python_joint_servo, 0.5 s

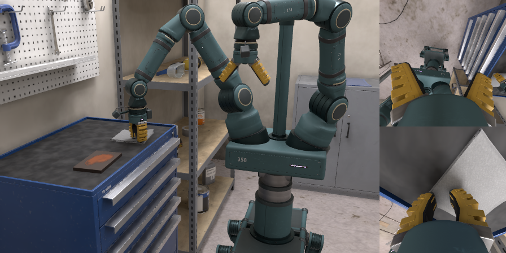R joints 33 8 -21 121 -16 36 -5, 282 -515 125, -1 0 -100, -60 -80 0, 28. L joints -42 28 0 82 -15 84 45, 459 -74 394, 0 0 -100, 0 -100 0, 87. Torso joints 112. Camera 1574 128 604, -91 -30 -29, -32 95 0
right.servo_j([0.582, 0.135, -0.363, 2.118, -0.274, 0.637, -0.089])
right.gripper.move(0.028)
left.servo_j([-0.726, 0.486, -0.003, 1.429, -0.260, 1.466, 0.781])
left.gripper.move(0.087)
torso.move(0.112)

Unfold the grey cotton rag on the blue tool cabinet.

right.servo_j([0.466, 0.209, -0.343, 2.049, -0.295, 0.661, 0.198])
right.gripper.move(0.026)
left.servo_j([-0.726, 0.487, -0.003, 1.428, -0.260, 1.467, 0.781])
